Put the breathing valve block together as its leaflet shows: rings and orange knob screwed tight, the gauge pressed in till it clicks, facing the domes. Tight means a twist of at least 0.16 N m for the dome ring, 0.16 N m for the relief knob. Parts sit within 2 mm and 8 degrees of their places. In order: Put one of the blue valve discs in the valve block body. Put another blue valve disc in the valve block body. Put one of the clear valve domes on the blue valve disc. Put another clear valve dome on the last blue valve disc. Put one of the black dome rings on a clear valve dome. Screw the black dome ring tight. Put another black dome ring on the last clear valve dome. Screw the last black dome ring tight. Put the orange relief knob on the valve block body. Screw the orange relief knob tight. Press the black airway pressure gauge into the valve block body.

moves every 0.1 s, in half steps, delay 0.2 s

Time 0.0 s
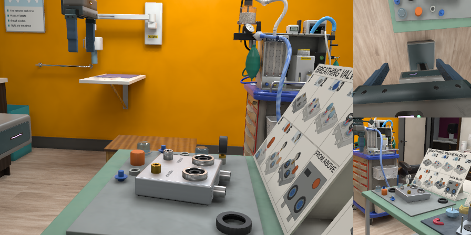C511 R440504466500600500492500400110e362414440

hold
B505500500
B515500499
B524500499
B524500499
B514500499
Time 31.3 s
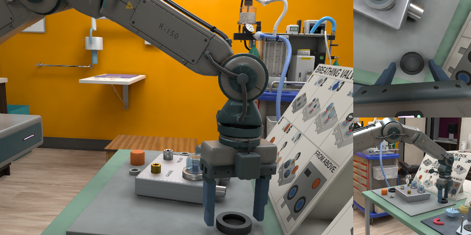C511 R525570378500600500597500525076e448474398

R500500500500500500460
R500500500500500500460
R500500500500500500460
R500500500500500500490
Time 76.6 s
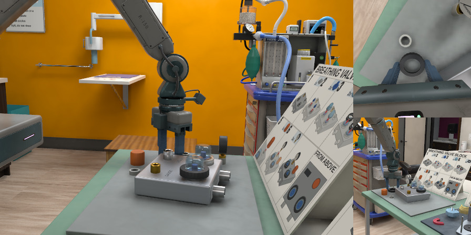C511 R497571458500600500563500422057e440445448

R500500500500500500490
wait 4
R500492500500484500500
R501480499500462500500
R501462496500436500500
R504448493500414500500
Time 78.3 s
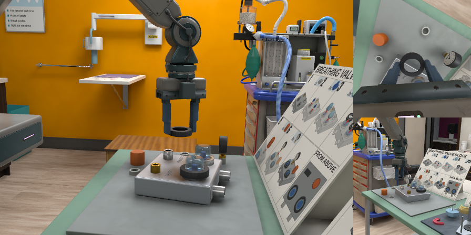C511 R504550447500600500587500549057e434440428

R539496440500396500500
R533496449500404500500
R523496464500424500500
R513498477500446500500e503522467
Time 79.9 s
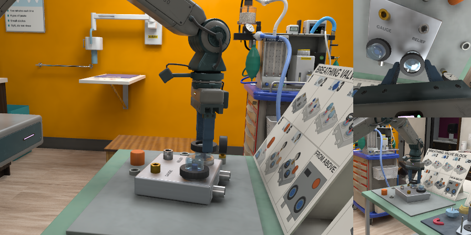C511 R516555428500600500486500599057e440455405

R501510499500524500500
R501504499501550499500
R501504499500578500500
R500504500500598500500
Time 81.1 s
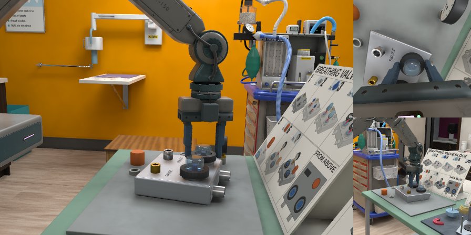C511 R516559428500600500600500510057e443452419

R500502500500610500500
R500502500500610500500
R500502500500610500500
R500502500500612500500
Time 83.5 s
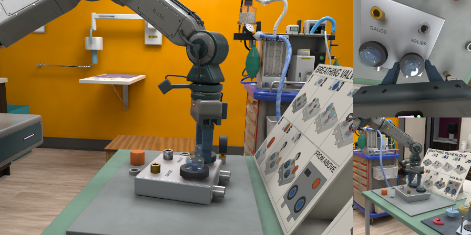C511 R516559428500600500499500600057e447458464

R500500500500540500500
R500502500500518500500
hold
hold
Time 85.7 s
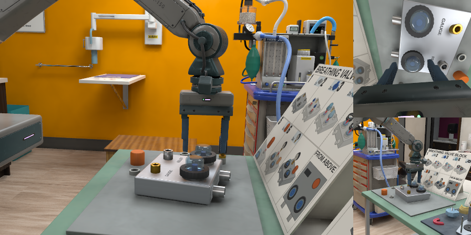C511 R516556428500600500400500493070e444450451

hold
hold
hold
R500500500500500500470
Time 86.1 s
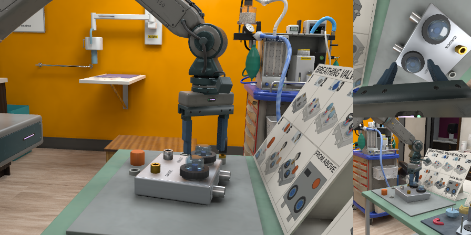C511 R516556428501600500408500462070e444449448

hold
hold
hold
hold
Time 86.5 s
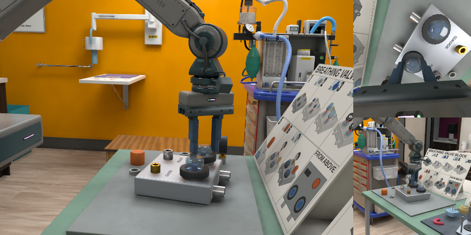C511 R516556428501600500408500462040e444449448

hold
R500500500500500500530
hold
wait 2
R497506500500492500500
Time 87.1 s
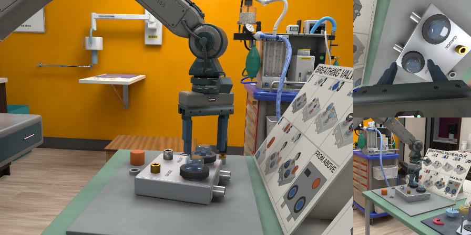C511 R516556428500600500408500462070e444450448

R496518499500478500500
R497522497500450500500
R499514499500416500500
R500504500500394500500
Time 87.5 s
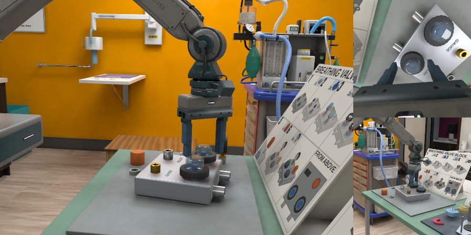C511 R516558428501600500413500452070e444450447

R500498500500386500500
R500498500499386501500
R500498500499386501500
R500500500500386500500
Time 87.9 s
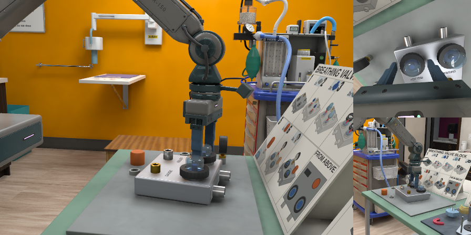C511 R516559428500600500470500404070e444449440

R501500499500386500500
R500500497500388500500
R500500500500388500500
R500500500500386500500
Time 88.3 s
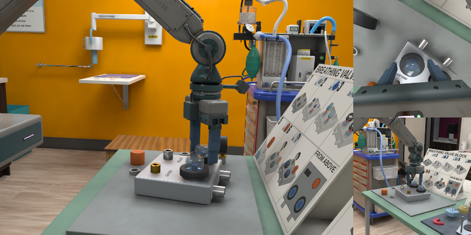C511 R516559428500600500551500414070e444449432

R500500500500386500500
R500500500500386500500
R499500501500386500500
R499500501499386501500
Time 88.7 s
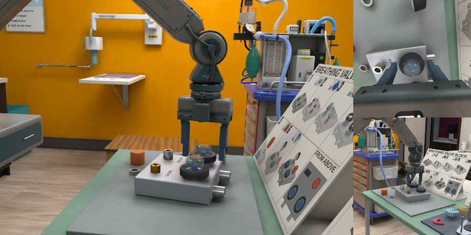C511 R516559428500600500598500479070e443450424

R500500500499386501500
R501500499500386500500
R500500497500388500500
R500500500500398500500
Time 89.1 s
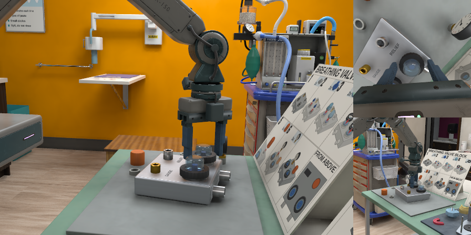C511 R516559428500600500581500559070e443452417

R499500501500418500500
R500502500501444501460
R500500500500472500460
R500500500500490500460
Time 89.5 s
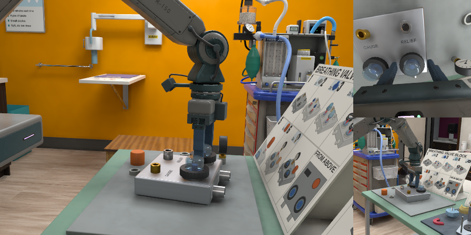C511 R516559428500600500526500596070e442455410

R500500500500498500490
R500500500500500500490
R500500500500500500490
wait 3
R500500500500548500507
R500500500500594500500
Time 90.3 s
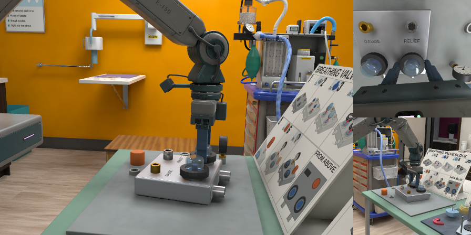C511 R516559428500600500518500598057e442456409

R500500500500614500500
R500500500500614500500
R500500500500614500500
R500500500500614500500
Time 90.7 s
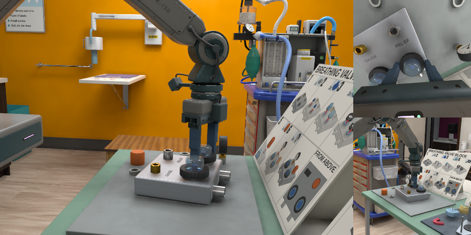C511 R516559428500600500566500575057e443453413

R500500500500614500500
R500500500500614500500
R500500500499614499500
R501500501499614499500
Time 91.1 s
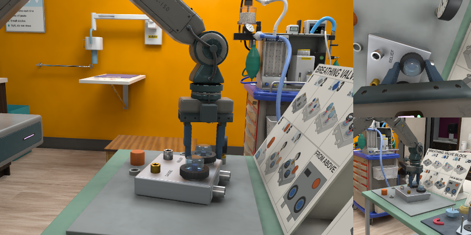C511 R516559428500600500600500502057e443451421

R501500501500614500500
R501498501500614500500
R501498501499614499500
R500500500499616499500
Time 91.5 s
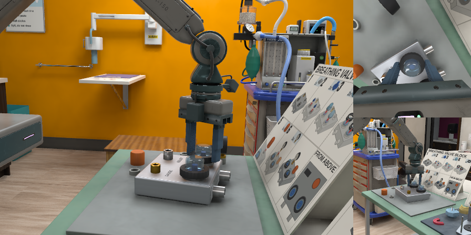C511 R516559428500600500568500427057e444450429

R500498500499616499500e502500545
R500498500499614499500
R500498500499614499500
R500500500500614500500
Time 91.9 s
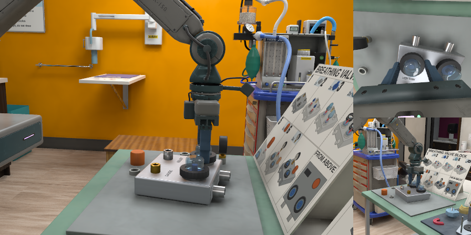C511 R516559428500600500491500400057e444449437

R500500500500614500500
R500498500500614500500
R500500500500614500500
R500500500500614500500
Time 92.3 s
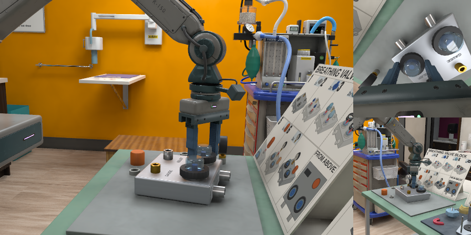C511 R516559428500600500420500440057e445450445

R500500500500614500500
R500500500500614500500
R500500500500614500500
R499500499500614500500
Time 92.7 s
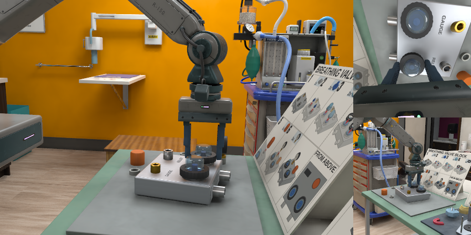C511 R516559428500600500402500519057e446453453

R499500499500616500500
R499500499500616500500
R499500499501614501500
R497500500501610501500e506526538
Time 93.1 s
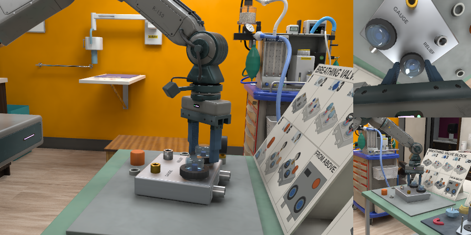C511 R516559428501600500448500585057e447456460

R497500500501594501500
R499500501500572500513
R499500501500542500500
R499500501501518501500
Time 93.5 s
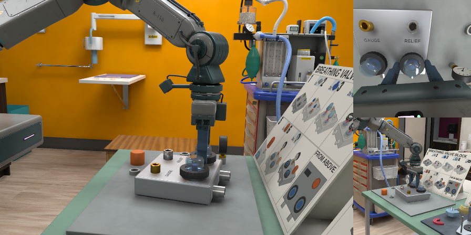C511 R516559428501600500523500597057e448461468

hold
R500500497
hold
hold
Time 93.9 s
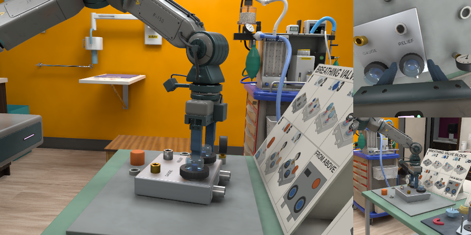C511 R516559428500600500542500591070e448462469

hold
hold
R500500500500454500500
R500500500500406500500
R500498500500386500500
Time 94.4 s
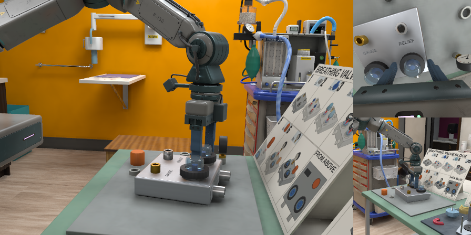C511 R516559428500600500539500592070e448462469

R500498500500386500500
R500498500500386500500
R500500500500386500500
R500500500500386500500
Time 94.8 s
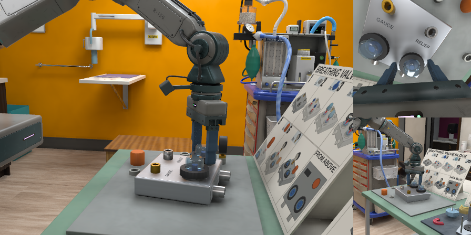C511 R516559428500600500459500591070e447457463

R500500500501386499500
R500498500501386499500
R499500499500386500500
R500500500500384500500
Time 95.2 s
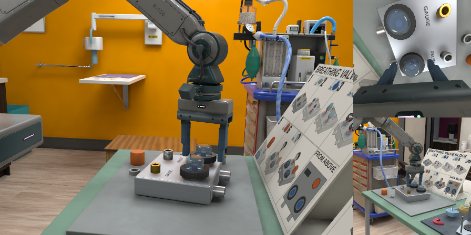C511 R516559428500600500405500531070e446454455

R500500500500384500500
R500498500500386500500
R500500500500386500500
R500500500500386500500
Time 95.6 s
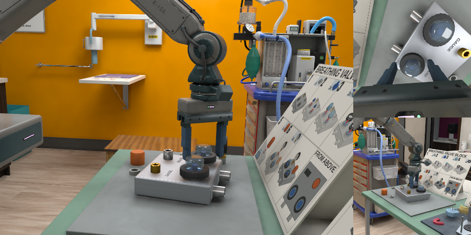C511 R516559428500600500414500450070e445451447

R500500500500386500500
R500500500500386500500
R500500500500386500500
R500500500500386500500
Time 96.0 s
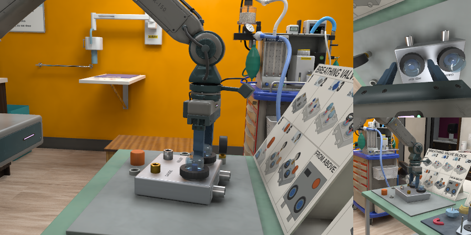C511 R516559428500600500479500402070e444449439

R499500499500386500500
R499500499500386500500
R500500500500386500500
R500500500500386500500
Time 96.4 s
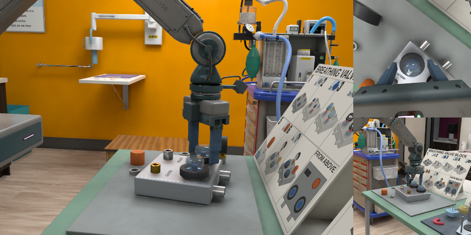C511 R516559428500600500559500419070e444449431

R500500500500386500500
R500500500500386500500
R500500500500386500500
R500500500500386500500
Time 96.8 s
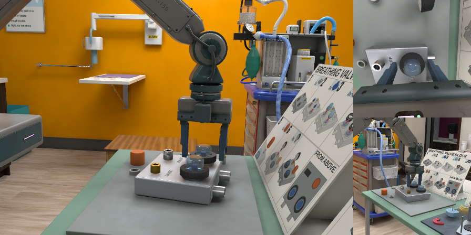C511 R516559428500600500599500489070e443450423

R500500500500386500500
R500500500500386500500
R500500500500390500500
R500500500500408500500
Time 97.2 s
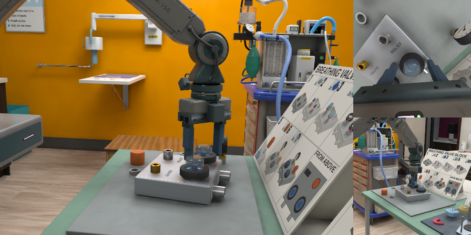C511 R516559428500600500575500567070e443453415

R499500499500430500460
R500500500500458500460
R500500500500482500460
R500500500500496500490
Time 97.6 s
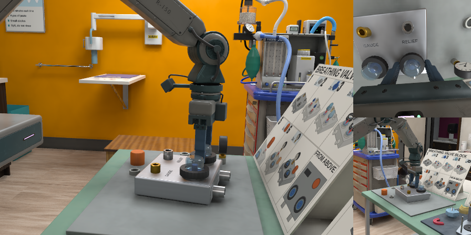C511 R516559428500600500523500597057e442455409

R500500500500500500490
R500500500500500500490
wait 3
R500500500500546500507
R500500500500592500500
R500500500500614500500
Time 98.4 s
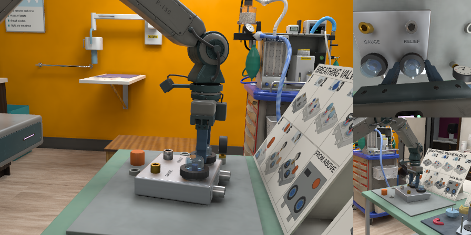C511 R516559428500600500519500598056e442456409

R500500500499614499500
R500500500499614499500
R500500500500614500500
R500500500501616499500
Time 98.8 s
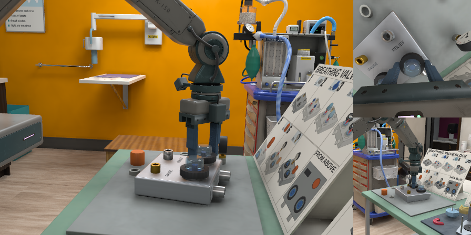C511 R516559428500600500580500560057e443453415

R500500500500616500500
R500500500499614499500
R500500500499614499500
R500500500500614500500e502494545
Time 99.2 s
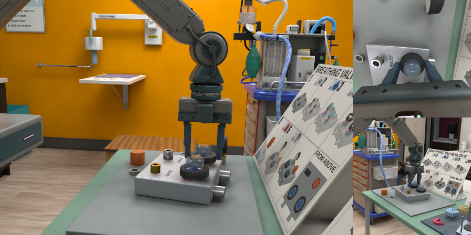C511 R516559428500600500598500480057e443451423

R500500500500614500500
R500500500500614500500
R500500500500614500500
R500500500500614500500
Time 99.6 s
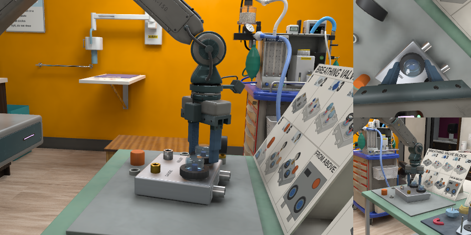C511 R516559428500600500551500414057e444450432

R500500500500614500500
R500500500500614500500
R500500500500614500500
R500500500500614500500
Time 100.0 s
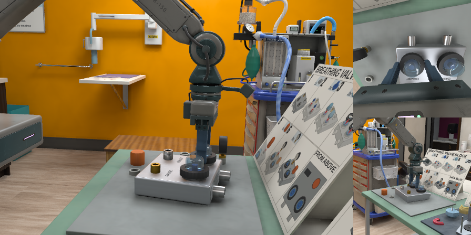C511 R516559428500600500471500404057e445450440

R500500500500616500500
R499500501500616500500
R499500501500614500500
R500500500500614500500
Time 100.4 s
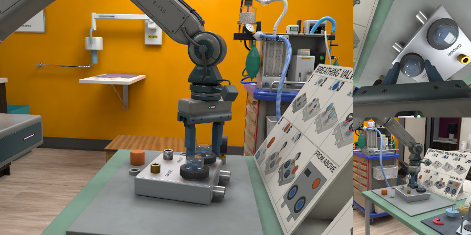C511 R516559428500600500409500458057e445451447

R500500500500614500500
R500500500500614500500
R500500500500614500500
R500500500500614500500
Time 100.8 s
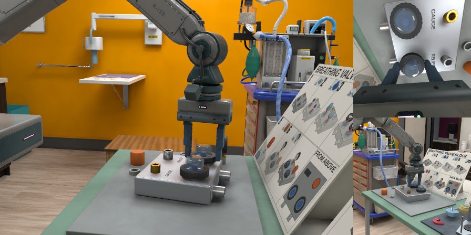C511 R516559428500600500408500539057e446454455

R500500500500614500500
R500500500501614501500
R500500500501612501500
R500500500500594500500e504522531
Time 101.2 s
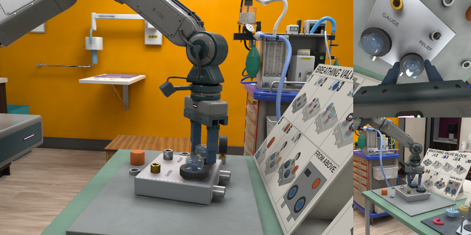C511 R516559428500600500467500594057e447457462

R500500500500570500513
R500500500500542500500
R500500500500518500500
hold
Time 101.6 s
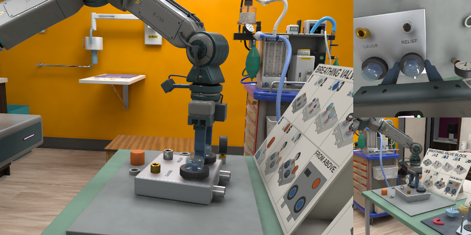C511 R516559428500600500534500594062e448461468

hold
R499500499500500500500
hold
R500500500
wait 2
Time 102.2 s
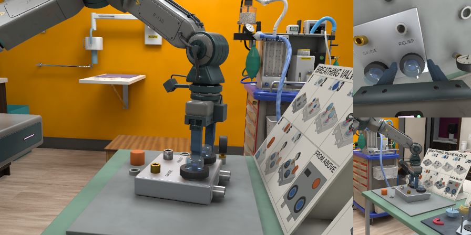C511 R516559428500600500541500591070e448462469

R500500500500454500500
R500500500500408500500
R499498499500386500500
R500498500500384500500
R500498500500386500500
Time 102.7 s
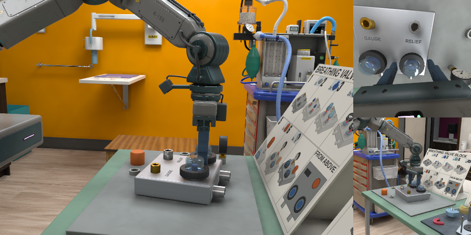C511 R516560428500600500500500600070e448460466

R500500500500386500500
R500500500500386500500
R500500500500386500500
R500500500500386500500
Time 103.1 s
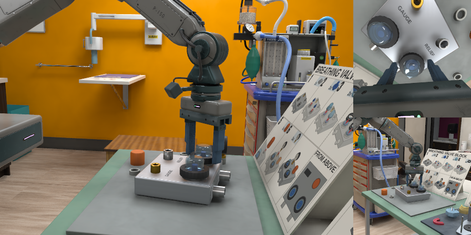C511 R516560428500600500426500567070e447455459

R500500500500386500500
R500498500500386500500
R499500499500386500500
R499500499501386501500
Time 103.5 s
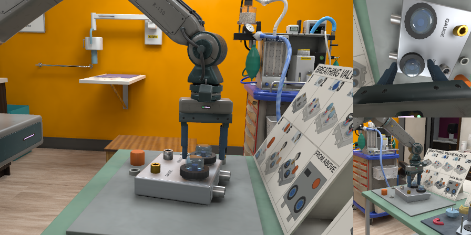C511 R516559428500600499401500490070e446452451

R500500500501386501500
R500500500500386500500
R500500500500386500500
R500500500500384500500
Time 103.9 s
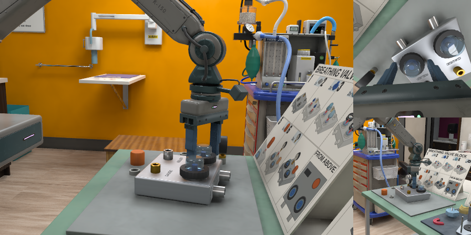C511 R516560428500600500441500419070e445450443

R500500500500386500500
R500498500500386500500e497498470
R500498500500386500500
R500500500500386500500
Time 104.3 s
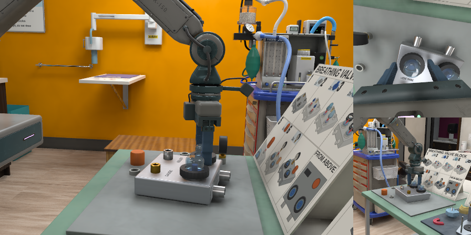C511 R516560428500600500520500402070e444449435

R499502499500386500500
R500500500500386500500
R500500500500386500500
R500500500500386500500
